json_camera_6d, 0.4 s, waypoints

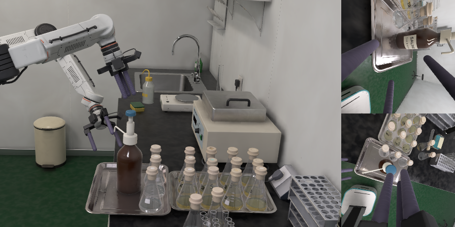R -149 -70 1542, 36 91 20, 90 -28 -34, 21. L -258 120 1815, 39 74 -54, 29 -66 -70, 116. Camera 1643, 5 -94 -33
{"right": {"position": [-0.149, -0.070, 1.542], "rotation": [0.257, -0.305, 0.917, 0.896, -0.280, -0.344], "gripper": 0.021}, "left": {"position": [-0.258, 0.120, 1.815], "rotation": [0.877, -0.114, 0.467, 0.286, -0.658, -0.697], "gripper": 0.116}}

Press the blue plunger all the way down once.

{"right": {"position": [-0.207, -0.088, 1.522], "rotation": [0.257, -0.304, 0.917, 0.899, -0.274, -0.343], "gripper": 0.097}, "left": {"position": [-0.258, 0.121, 1.816], "rotation": [0.877, -0.114, 0.467, 0.286, -0.658, -0.696], "gripper": 0.116}}
